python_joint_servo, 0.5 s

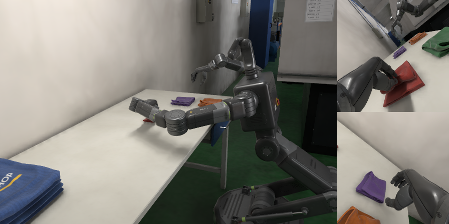R joints 104 80 -63 131 65 -75 52, 497 -310 953, 31 0 -95, 95 1 31, 44, tips 15 18 124, 21 77 125, 4 77 125, -13 77 121, -28 79 109. L joints 93 39 -75 68 143 -65 -75, 613 106 847, 2 -52 -85, -2 85 -52, 1, tips 15 -40 124, 21 -56 127, 3 -56 126, -13 -47 122, -28 -49 109. Torso joints 129. Base. Camera -121 1489 1405, 40 -85 -33, -91 -42 -3
right.servo_j([1.820, 1.402, -1.104, 2.290, 1.134, -1.303, 0.907])
right.gripper.move(0.044)
right.move_thumb(0.015, 0.018, 0.124)
right.move_index(0.021, 0.077, 0.125)
right.move_middle(0.004, 0.077, 0.125)
right.move_ring(-0.013, 0.077, 0.121)
right.move_little(-0.028, 0.079, 0.109)
left.servo_j([1.622, 0.689, -1.301, 1.186, 2.497, -1.140, -1.316])
left.gripper.move(0.001)
left.move_thumb(0.015, -0.040, 0.124)
left.move_index(0.021, -0.056, 0.127)
left.move_middle(0.003, -0.056, 0.126)
left.move_ring(-0.013, -0.047, 0.122)
left.move_little(-0.028, -0.049, 0.109)
torso.move(0.129)
base.move(0.000, 0.000, 0.000)

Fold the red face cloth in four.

right.servo_j([1.819, 1.402, -1.105, 2.290, 1.133, -1.302, 0.908])
right.move_thumb(0.015, 0.017, 0.124)
right.move_ring(-0.012, 0.078, 0.121)
right.move_little(-0.027, 0.079, 0.109)
left.servo_j([1.636, 0.693, -1.321, 1.193, 2.464, -1.144, -1.296])
left.gripper.move(0.000)
left.move_thumb(0.021, -0.080, 0.100)
left.move_index(0.019, -0.028, 0.114)
left.move_middle(0.005, -0.042, 0.119)
left.move_ring(-0.012, -0.047, 0.122)
